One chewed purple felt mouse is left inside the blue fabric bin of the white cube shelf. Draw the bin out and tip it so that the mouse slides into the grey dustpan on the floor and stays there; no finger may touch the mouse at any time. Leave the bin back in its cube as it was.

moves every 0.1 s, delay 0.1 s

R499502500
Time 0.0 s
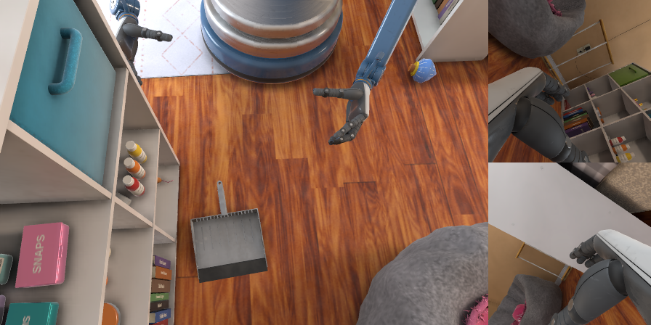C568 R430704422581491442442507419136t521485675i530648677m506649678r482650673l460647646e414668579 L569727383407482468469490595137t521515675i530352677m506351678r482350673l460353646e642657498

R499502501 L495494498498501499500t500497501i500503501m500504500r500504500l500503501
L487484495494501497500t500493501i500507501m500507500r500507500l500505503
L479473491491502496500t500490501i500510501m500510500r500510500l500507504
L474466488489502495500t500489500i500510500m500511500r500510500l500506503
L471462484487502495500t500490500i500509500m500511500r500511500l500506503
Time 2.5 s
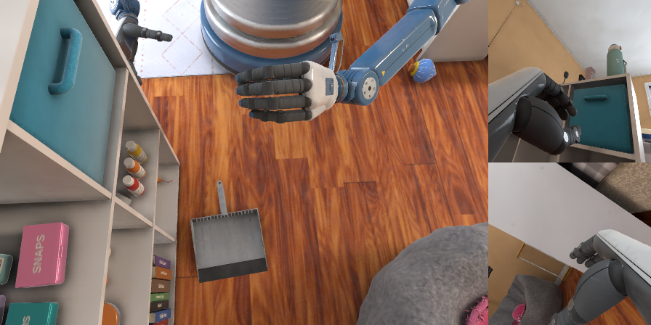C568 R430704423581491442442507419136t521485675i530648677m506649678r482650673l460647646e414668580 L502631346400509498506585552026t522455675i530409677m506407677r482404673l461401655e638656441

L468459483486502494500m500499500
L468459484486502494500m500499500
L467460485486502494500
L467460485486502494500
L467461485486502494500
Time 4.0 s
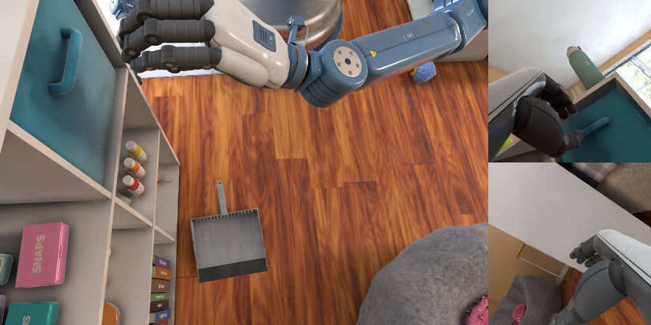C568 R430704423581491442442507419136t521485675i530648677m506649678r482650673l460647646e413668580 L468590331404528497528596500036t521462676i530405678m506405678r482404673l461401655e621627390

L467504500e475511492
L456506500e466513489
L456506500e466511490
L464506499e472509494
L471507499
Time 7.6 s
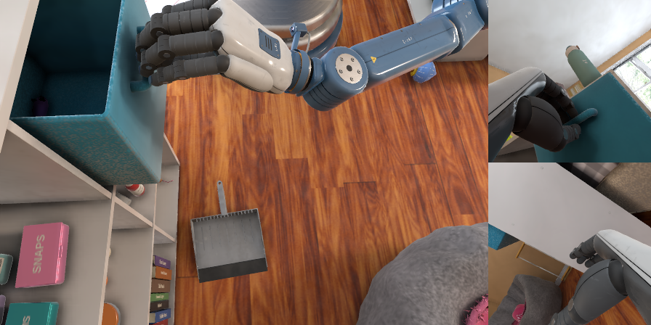C568 R430704423581491442442507419136t521485675i530648677m506649678r482650673l460647646e413668580 L470595332404528497528596500012t521450676i530417677m506416677r482418673l461417655e622629392

Lt500498500i500501500r500501500
Lt500501500i500499500m500499500r500499500
Ll500499500
Lt500501499i500498500m500498500r500498500l500498500
Lm500498500r500498500
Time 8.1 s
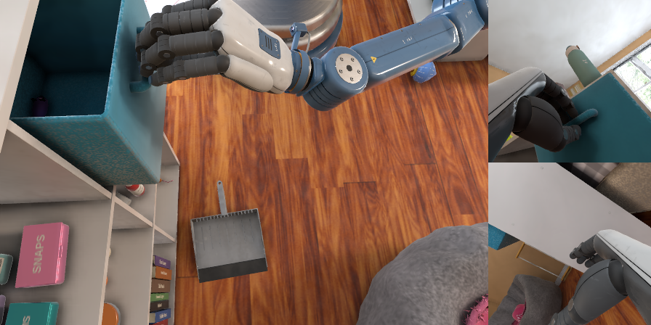C568 R430704423581491442442507419136t521485675i530648677m506649678r482650673l460647646e413668580 L470595332404528497528596501014t521451676i530416677m506416677r482418673l461417655e622629392

Lt500503500i500497500m500496500r500496500l500496500
Lt500504500i500497500m500496500r500496500l500496500
hold
Lt500503500i500497500m500498500r500496500l500496500
L500500500500500499500t500502501i500497501m500498501r500495500l500493500e503501502
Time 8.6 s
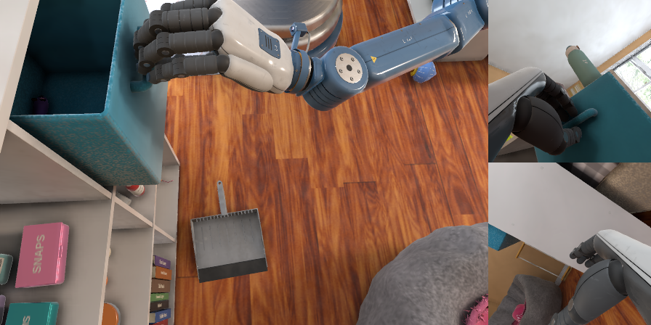C568 R430704423581491442442507419136t521485675i530648677m506649678r482650673l460647646e413668580 L470595332404528497528596501023t521456676i530413677m506411677r482413673l461412655e622629392

L509494500500500493500t500506501i500494501m500495501r500492500l500490500e517480498
L518488501500500486500t500508501i500491501m500491501r500490500l500489500e532454493
L516480502498501482500t501511500i500489500m500489500r500489500l500489500e534436488
L508479502496502481500t501511500i500489500m500489500r500489500l500489500e524434485
R499502500 L502479501495502484500t500510500i500491500m500491500r500491500l500491500e514443487
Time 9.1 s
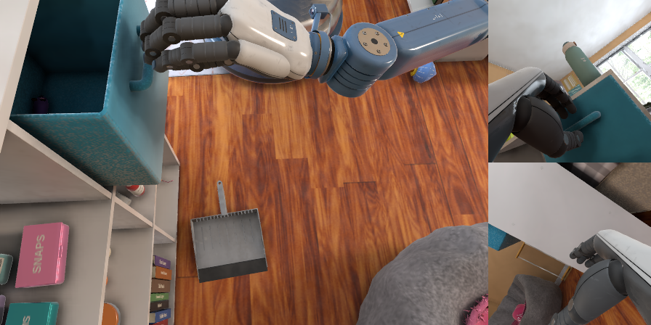C568 R430704423581491442442507419136t521485675i530648677m506649678r482650673l460647646e413668580 L476591333409542497542591500041t521465677i530402678m506402678r482401673l461398655e631613389

L500482501495501486500t500506500e507456490
L498484500496501487500e502468492
L496485500496501488500e497477492
L494486501496501489500e494484492
L493487501496501489500e490490491
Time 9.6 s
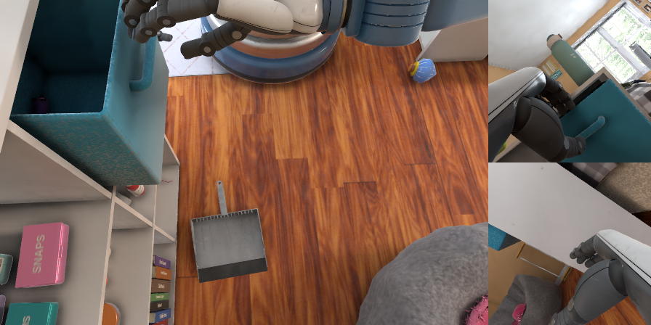C568 R430704423581491442442507418136t521485675i530648677m506649678r482650673l460647646e413668580 L477583333423564495564577491060t521474677i530393678m506393678r482392673l461389655e633590383

L490488501497501488500e483497488
L486488500497500486500e476501485
L480491501497499485500e468504482
L474493500498498485500e462502480
L472496499499498487500
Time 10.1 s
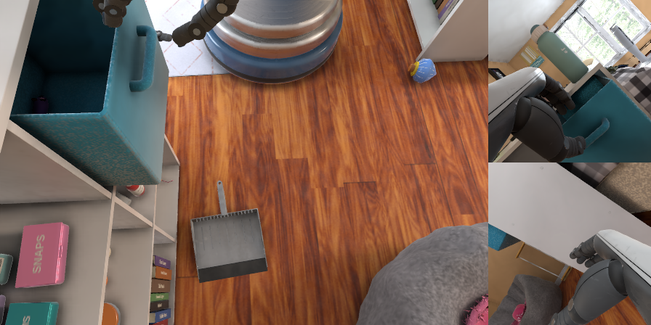C568 R430704423581491442442507419136t521485675i530648677m506649678r482650673l460647646e413668580 L473577333440579492580559487060t521474677i530393678m506393678r482392673l461389655e621589375

L481497500499499492500
L492499501498499497500
hold
hold
R500502500
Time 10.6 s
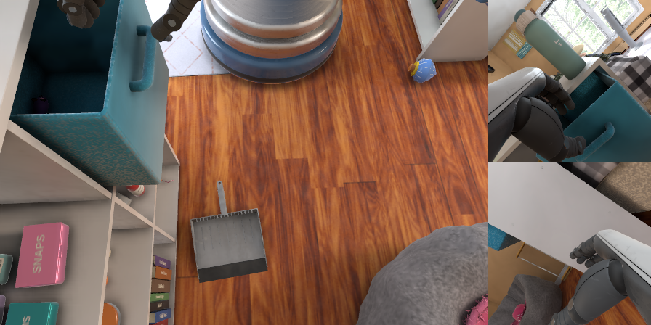C568 R430704423581491442442507419136t521485675i530648677m506649678r482650673l460647646e413668580 L466576333451587489587548488060t521474677i530393678m506393678r482392673l461389655e609588369

hold
L498507500500500497500
L496518500500499491500
R499502500 L494526500500498486500
L494530501499497485500
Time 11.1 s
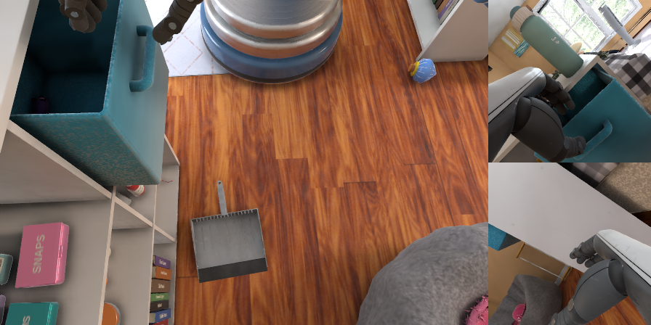C568 R430704423581491442442507419136t521485675i530648677m506649678r482650673l460647646e413668580 L466579333455589488589543488060t521474677i530393678m506393678r482392673l461389655e608587368

L495529501499498486500
L496529501499498487500
L495526500499498489500
L496523500499499491500
L496516501500499494500t500495500i500505500m500504500r500503500l500502500
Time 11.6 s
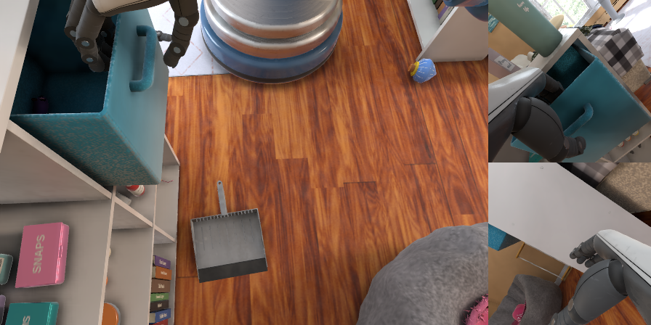C568 R430704423581491442442507419136t521485675i530648677m506649678r482650673l460647646e413668580 L465594333478597486597521492060t521474677i530393678m506393678r482392673l461389655e600587366

L497509500t500493500i500506500m500505500r500505500l500504500
L498504500500500500500i500506500m500505500
L498503500t500495500i500506500m500505500r500505500l500504500
L498503500499501502500t500496500i500506500m500505500r500505500l500504500
L497504500t500496500i500506500m500505500r500505500l500504500
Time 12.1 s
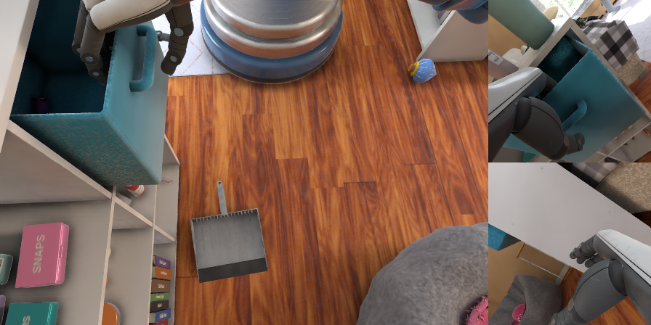C568 R430704423581491442442507419136t521485675i530648677m506649678r482650673l460647646e413668580 L465599333483597486598516492046t522467677i530401678m506399678r482397673l461394655e598587365

L497504500500500501500t500496500i500506500m500505500r500505500l500504500
L497504501t500496500i500506500m500505500r500505500l500504500
L497504500500500501500t500496500i500507500m500505500r500505500l500504500
L498504500t500496500i500507500m500505500r500505500l500505500
L498504500500500501500t500495500i500507500m500505500r500505500l500505500
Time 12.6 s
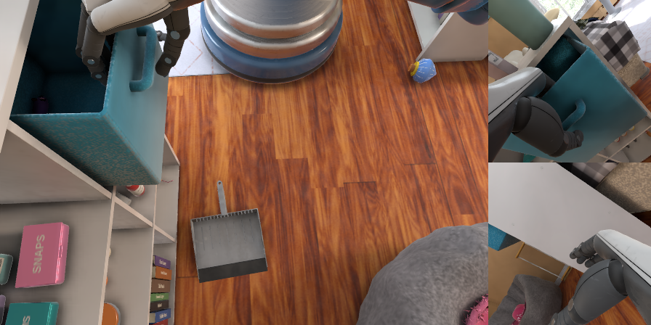C568 R430704423581491442442507419136t521485675i530648677m506649678r482650673l460647646e413668580 L464600333480597485598518491031t522461677i530410679m506407678r482406673l461400655e598588366

L497503501501500501500t499495500i500507500m500505500r500505500l500505500
L497503500500500501500t499495500i500502500m500505500r500505500l500505500
L497503500500500501500t500495500i500500499m500505500r500505500l500505500
L498504500500500501500t500495500m500506500r500505500l500505500
L498504500500501501500t500495500m500506500r500505500l500505500
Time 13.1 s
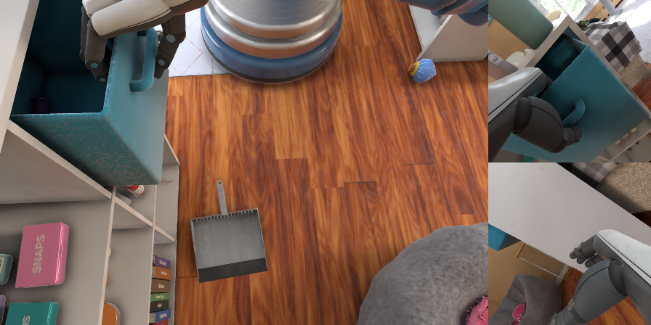C568 R430704423581491442442507419136t521485675i530648677m506649678r482650673l460647646e413668580 L463601333479597486598520492017t521454677i530417678m506415678r482413673l461408655e599589366

L497504500500501501500t500500499m500506500r500505500l500505500
L496504500500500501500m500506499r500505500l500506500
L496504500500500501500t500494498i500502499m500501499r500505500l500507500
L497504500500500501500t501485496i499505498m500501498
L498504500500500501500t502478494i499509497m500501498
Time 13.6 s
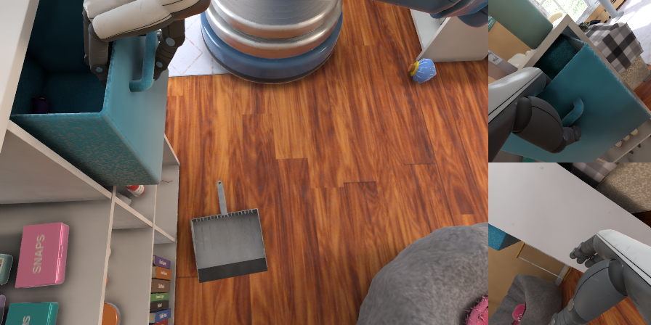C568 R430704423581491442442507419136t521485675i530648677m506649678r482650673l460647646e413668580 L462602332476596486597522491012t521453676i530417678m506422678r482421673l461417655e599590366

L498504500500500501500m500504498r501503499l500502499
L501502500t501485495r501504498l500503499
L506498500t501486496
L515495501i500507498l501503499
L524495501
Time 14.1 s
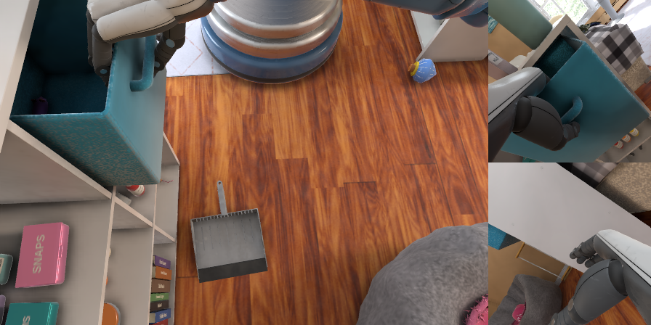C568 R430704423581491442442507419136t521485675i530648677m506649678r482650673l460647646e413668580 L463603332475596486597524490003t522445674i529420677m505422677r482423672l461419655e601591367

L534497502
L543499502
L549498502
L553500502
L554500502t499488496
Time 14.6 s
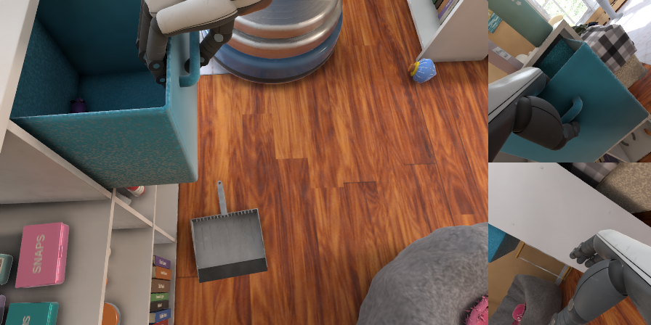C568 R430704423581491442442507419136t521485675i530648677m506649678r482650673l460647646e413668580 L485601333475596485597524491002t522445675i530420677m505422677r482424672l461419655e625583376

L554500503
L547499502
L534500501
L520501501
hold
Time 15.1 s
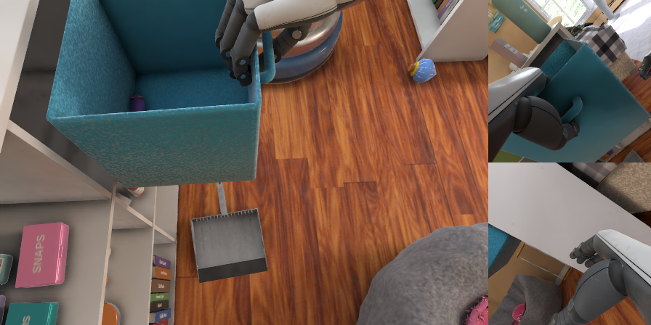C568 R430704423581491442442507419136t521485675i530648677m506649678r482650673l460647646e413668580 L507601334475596485597524491001t522444674i530421677m506423677r482424672l461419655e643572387

hold
hold
hold
hold
hold
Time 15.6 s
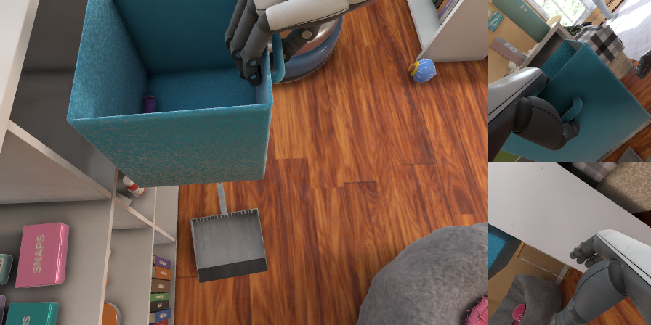C568 R430704423581491442442507419136t521485675i530648677m506649678r482650673l460647646e413668580 L509601334476596486597523491001t522444674i530421676m506423677r482424672l461419655e644571388

hold
L498500500
hold
hold
Lt500489497i500506497
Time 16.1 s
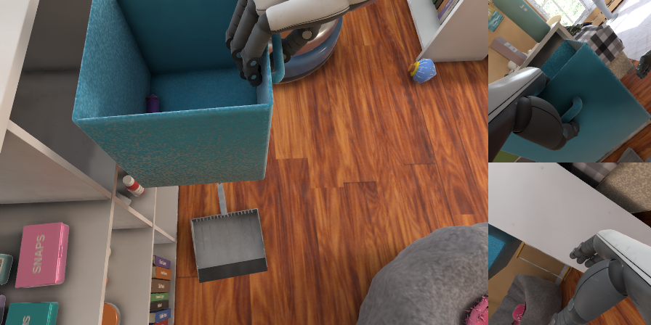C568 R430704423581491442442507419136t521485675i530648677m506649678r482650673l460647646e413668580 L509601334476596486597523491000t522444674i530422676m506423677r482424672l461419655e644571388

L498500500499501500500
L498501499496502497500
L499504497493504494500
L500511494491506493500
L502519491490508492500
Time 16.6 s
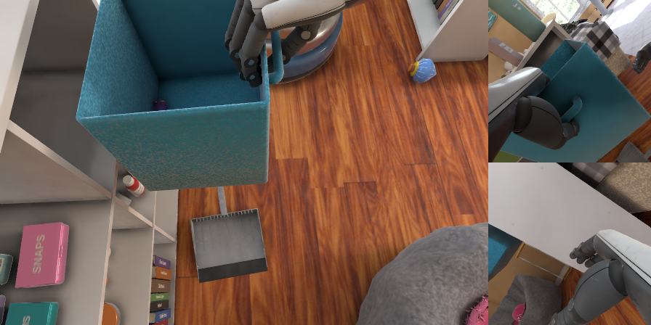C568 R430704423581491442442507419136t521485675i530648677m506649678r482650673l460647646e413668580 L510602333480596482598517487000t522444675i530422676m506423677r482424672l461419655e642572387

L505527487489510491500
L507533484488512491500
L508536481487512492500
L509538481487512493500t499490497i499507498
L509539481488512493500
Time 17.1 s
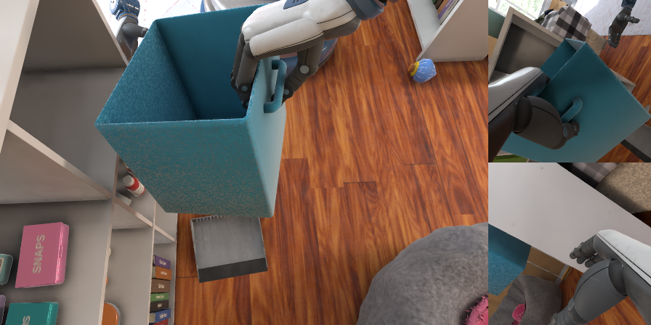C568 R430704423581491442442507419136t521485675i530648677m506649678r482650673l460647646e413668580 L514615325490593465595497468000t522444675i530422676m506423677r482424672l461419655e638576384

L509539480488512494500
L509540480487512495500
L509540480486512495500
L509540480486512496500
L508540480486512496500
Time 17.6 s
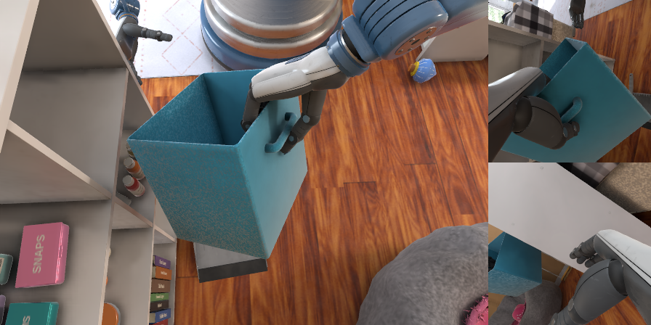C568 R430704423581491442442507419136t521485675i530648677m506649678r482650673l460647646e413668580 L519636313491584446584477451000t521444675i529422676m506423677r482424672l461419655e638579384

L509540480486512497500
L508539480486512498500
L509540480485511498500
L508539481485511499500m500502500l502503499
L508539482484511499500r500503499
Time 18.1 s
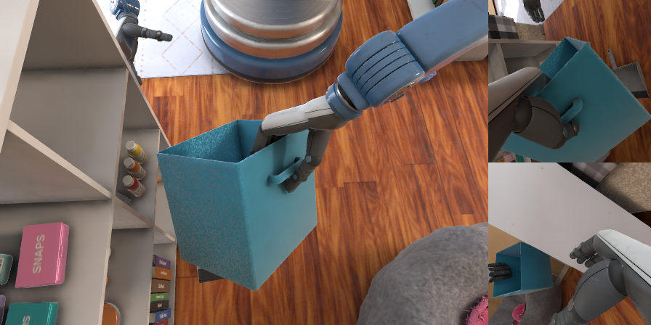C568 R430704423581491442442507419136t521485675i530648677m506649678r482650673l460647646e413668580 L523656301482569429570459442000t521444675i529422676m506423677r482424672l461419655e639582385

L507538482484511500500
L506538482483510501500i500507497m501503499l501503499
L506538483483509501500e499509501
L505537484482508501500
L503535486482508502500
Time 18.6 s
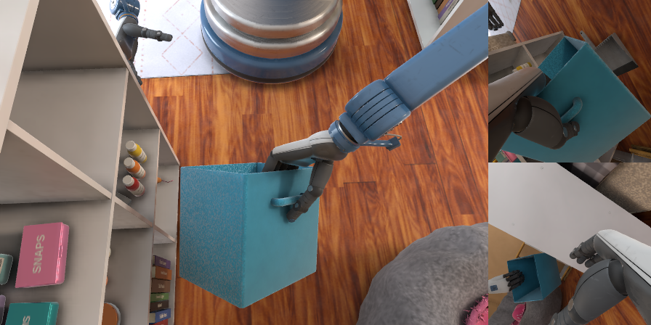C568 R430704423581491442442507419136t521485675i530648677m506649678r482650673l460647646e413668580 L526675290468547417559441444000t522444675i530422676m506423677r482424672l462419655e639587386

L500535490482507503500i499507498
L499534491481505504500
L496531494481503504500l500503499
L496530496482502504500
L494530499482500505500e489538506
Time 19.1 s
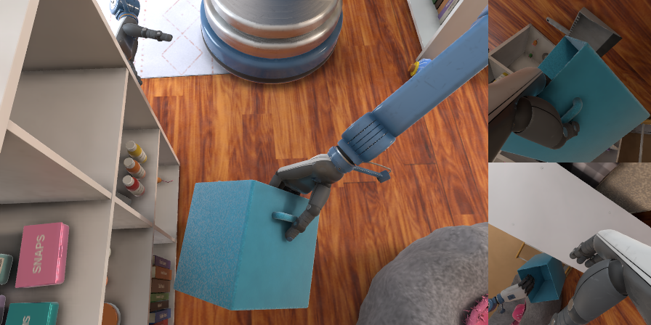C568 R430704423581491442442507419136t521485675i530648677m506649678r482650673l460647646e413668580 L527691283457517411556428459000t522444675i529422676m506423677r482424672l462419655e636598387

L493531500482498505500r501504498l501503499e485541506
L492532502481495505500
L490531505481494506500
L488531509482493506500i500508497r500503499e475559519
L485530512482492506500e470560522
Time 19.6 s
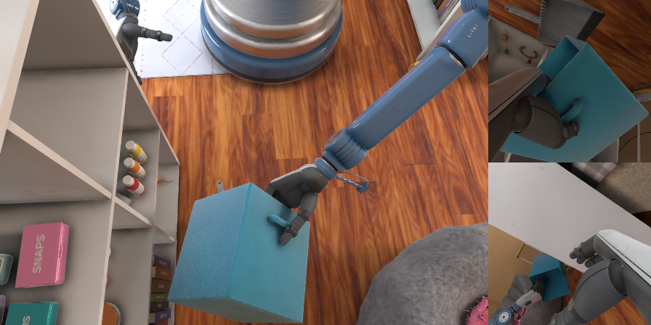C568 R430704423581491442442507419136t521485675i530648677m506649678r482650673l460647646e413668580 L524705282459485410563424485000t522444675i529422677m506423677r482424672l462419655e628620391

L484530516483490505500e466558523
L483529518484489505500
L484525518487489504500
L486521516489491503500
L491512510494494502500
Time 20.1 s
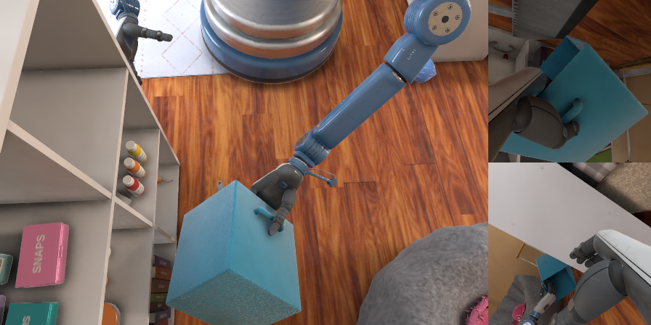C568 R430704423581491442442507419136t521485675i530648677m506649678r482650673l460647646e413668580 L517718289475457413568428516000t522444675i530422676m506423677r482424672l462420655e613647402

hold
L499499500
hold
R500502499
hold
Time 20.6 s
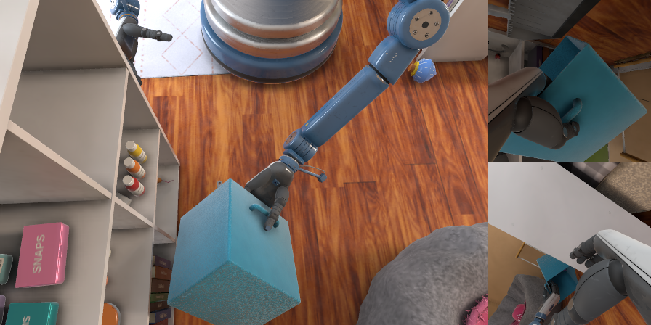C568 R430704423581491442442507419136t521485675i530648677m506649678r482650673l460647646e413668580 L515721292480453414567430522000t521444675i530422677m506423677r482424672l462420654e608652405

L500499500t500489497r501504498
R499502500 L501498500
hold
hold
hold
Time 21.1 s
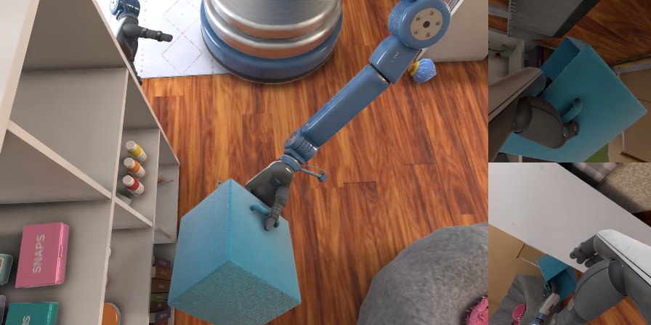C568 R430704423581491442442507419136t521485675i530648677m506649678r482650673l460647646e413668580 L516721292480453414567430522000t521444675i530422677m506423677r482425672l462420654e608652405

L495503509495499500500
L492507518491499499500
L489512523490500499500
L490511521490500499500
L490510521490499499500
